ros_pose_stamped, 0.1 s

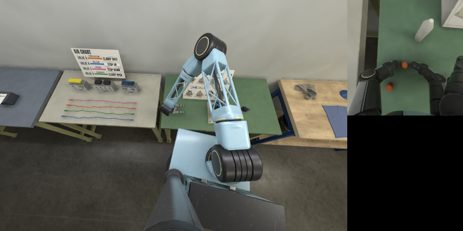R 485 361 26, 46 2 -89, 15 -99 5, 28, tips 0 -27 175, 30 125 157, 0 25 178, -30 124 157. Camera -4 217 1071, 37 9 -92, 23 -97 0
pose: {position: {x: 0.4847, y: 0.3614, z: 0.0256}, orientation: {x: 0.968, y: 0.079, z: 0.237, w: 0.008}}
gripper: {position: 0.0281}
thumb: {thumb_x: 0.0000, thumb_y: -0.0268, thumb_z: 0.1753}
index: {index_x: 0.0303, index_y: 0.1245, index_z: 0.1571}
middle: {middle_x: 0.0000, middle_y: 0.0246, middle_z: 0.1780}
ring: {ring_x: -0.0303, ring_y: 0.1242, ring_z: 0.1570}

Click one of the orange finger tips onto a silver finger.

pose: {position: {x: 0.4848, y: 0.3614, z: 0.0255}, orientation: {x: 0.968, y: 0.079, z: 0.237, w: 0.008}}
gripper: {position: 0.0273}
thumb: {thumb_x: 0.0000, thumb_y: -0.0255, thumb_z: 0.1760}
index: {index_x: 0.0303, index_y: 0.1247, index_z: 0.1572}
middle: {middle_x: 0.0000, middle_y: 0.0247, middle_z: 0.1779}
ring: {ring_x: -0.0303, ring_y: 0.1236, ring_z: 0.1575}
